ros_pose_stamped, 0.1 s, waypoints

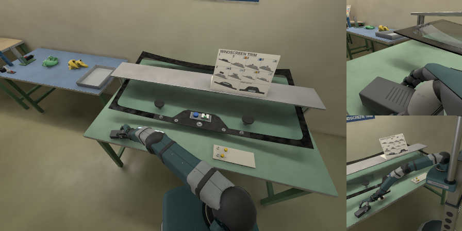R 619 542 827, -2 63 -78, 100 3 0, 54, tips 15 13 124, 24 83 125, 7 82 125. Base. Camera 17 169 1749, 64 -3 -77, -5 -100 0
pose: {position: {x: 0.6194, y: 0.5417, z: 0.8267}, orientation: {x: -0.657, y: -0.676, z: -0.233, w: 0.239}}
gripper: {position: 0.0540}
thumb: {thumb_x: 0.0150, thumb_y: 0.0133, thumb_z: 0.1243}
index: {index_x: 0.0236, index_y: 0.0825, index_z: 0.1255}
middle: {middle_x: 0.0067, middle_y: 0.0820, middle_z: 0.1249}
base: {forward: 0.0000, left: 0.0000, turn_left: 0.000}

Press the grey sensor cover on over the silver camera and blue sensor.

pose: {position: {x: 0.6091, y: 0.5372, z: 0.8267}, orientation: {x: -0.638, y: -0.717, z: -0.188, w: 0.207}}
gripper: {position: 0.0401}
thumb: {thumb_x: 0.0160, thumb_y: 0.0213, thumb_z: 0.1243}
index: {index_x: 0.0232, index_y: 0.0757, index_z: 0.1252}
middle: {middle_x: 0.0067, middle_y: 0.0781, middle_z: 0.1242}
base: {forward: 0.0001, left: 0.0000, turn_left: 0.000}
